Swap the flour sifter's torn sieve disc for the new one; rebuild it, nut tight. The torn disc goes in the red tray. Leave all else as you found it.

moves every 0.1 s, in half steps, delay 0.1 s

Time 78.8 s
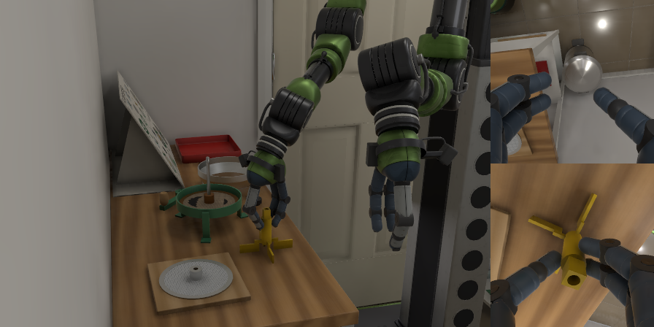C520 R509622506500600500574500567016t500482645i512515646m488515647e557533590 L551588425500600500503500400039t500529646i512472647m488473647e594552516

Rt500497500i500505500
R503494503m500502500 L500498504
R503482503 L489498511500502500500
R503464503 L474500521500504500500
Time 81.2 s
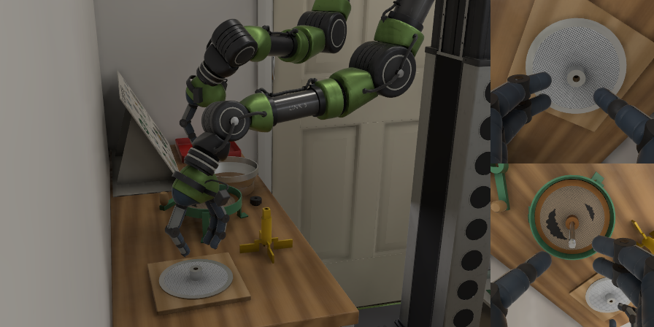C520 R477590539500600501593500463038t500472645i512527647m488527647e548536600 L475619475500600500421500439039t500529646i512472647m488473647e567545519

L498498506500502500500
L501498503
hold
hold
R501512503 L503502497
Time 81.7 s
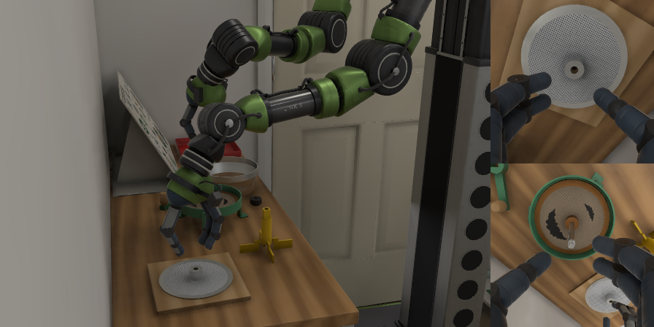C520 R477590539500600501593500463038t500472645i512527647m488527647e548536600 L473620476500600500419500441039t500529646i512472647m488473647e566544519

R501530503 L508510492
R503556503498502499500 L509526489
R501578503 L510538491t500499500i500501500m500501500
R500596504 L507538494
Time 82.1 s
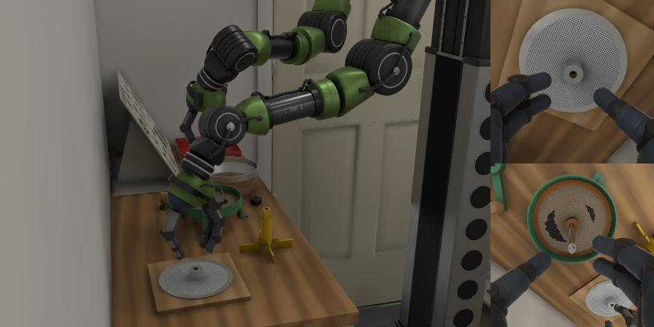C520 R477594539500600501593500463038t500472645i512527647m488527647e548536600 L474622475500600500419500441039t500529646i512472647m488473647e566544519

R500602504i500499500m500499500 L504530500499500502500t500497500i500503500m500502500
R502592505t500503499i500497499m500496499 L502520501t500496499m500503499
R503574503t500503500i500497500m500497500 L501516503t500497500i500503500m500503500
R504550502497500501500t500502500i500498500 L502512501t500497500
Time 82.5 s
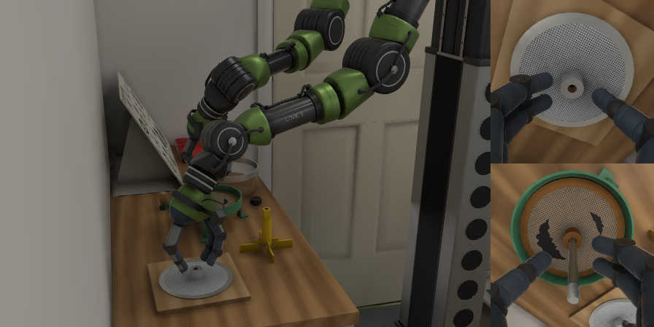C520 R477611539501600500592499462037t500472645i512526647m488526647e546534598 L474628474500600500419500441035t500527645i512474647m488474647e564543518

R503534503t500504499i500496499m500496499 L504510502t500494499i500504499m500504499
R501522503t500504501i500495500m500495500 L504510502t500495500i500505500m500505500
R501518503m500495500 L501508503t500496500
Rt500503501i500497501m500496501 L501506503t500497501i500504501m500503501
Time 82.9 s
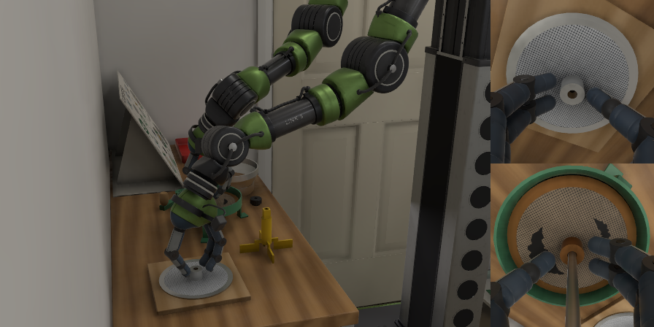C520 R477619539500600500592499462028t500476644i512522646m488522646e545531596 L475630474500600500419500441026t500521645i512478646m488478646e563543517

Rt500505500i500496500m500496500 L501502503t500496500i500504500m500504500
R501498503500498500500t500505500i500495500m500495500 L501500503500498500500t500495500i500505500m500505500
Rt500505500i500495500m500495500 L501496503t500495500i500505500m500505500
R503498503t500502500i500495500m500495500 Lt500501500i500505500m500505500
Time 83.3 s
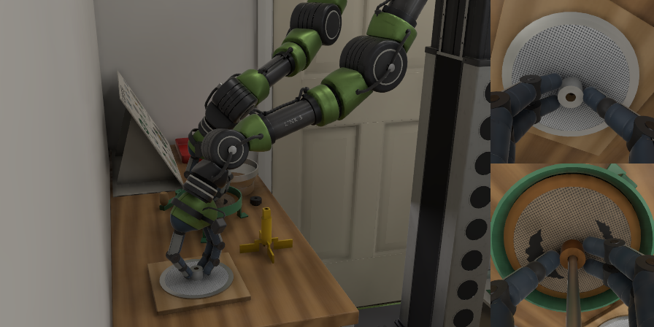C520 R477620539500600499592499462019t500481646i512518646m488517647e544530595 L474632474500600500420500441018t500518645i512483647m488482647e563542517

Rt500499500i500495500m500499500 Lt500501500i500505500m500499500
Rt500503499i500499499m500498499 Lt500495498i500502499m500503499
Rt500508497i500497498m500496498 Lt500489496i500504498m500505498
Rt500510497i500496498m500494498 Li500503498m500506498
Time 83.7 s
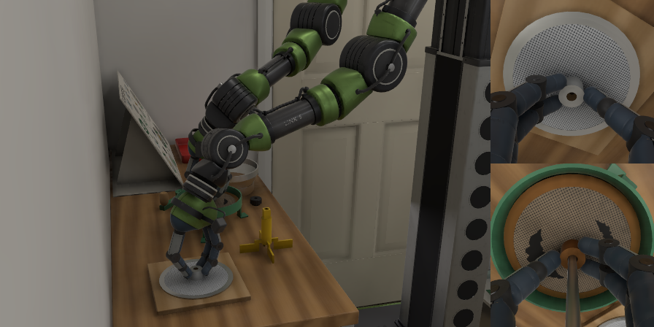C520 R477620539501600500593499463016t500481646i512514647m488515647e544530595 L475631474500600500420500440016t500518646i512486647m488484647e562542517

Li500504498
Lt500492498i500505498m500506498
R503488503i500495498m500494498 Lt500493498
R503474503
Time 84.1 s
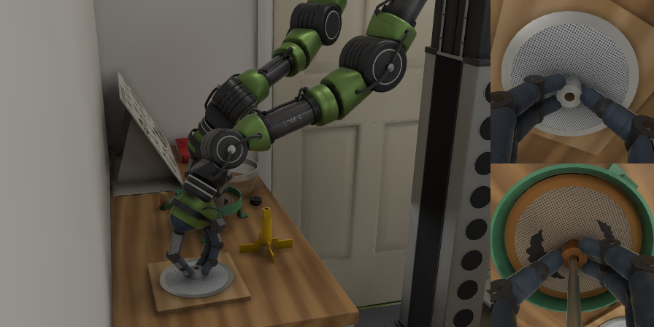C520 R477620539501600500593499463013t500484645i512515646m488514647e544531595 L474631474500600500420500440014t500515645i512485646m488484647e562542517

R503450503
R503426503
R503408503
R503398503
